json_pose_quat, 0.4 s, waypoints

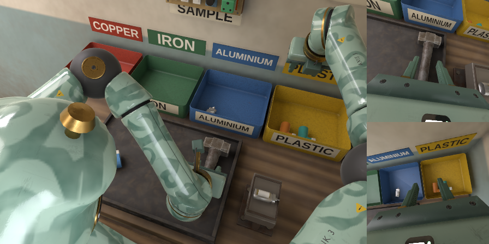R 736 -218 254, 50 7 -86, 16 -99 1, 48. L 450 -81 80, 74 8 -66, 10 -99 0, 44. Base. Camera 86 -189 711, 58 29 -76, 45 -89 0
{"right": {"position": [0.736, -0.218, 0.254], "rotation": [0.016, -0.961, -0.081, -0.264], "gripper": 0.048}, "left": {"position": [0.450, -0.081, 0.080], "rotation": [0.020, -0.911, -0.046, -0.410], "gripper": 0.044}, "base": [0.000, 0.000, 0.000]}

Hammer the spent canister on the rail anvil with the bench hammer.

{"left": {"position": [0.470, -0.078, 0.039], "rotation": [0.022, -0.911, -0.050, -0.409], "gripper": 0.041}}
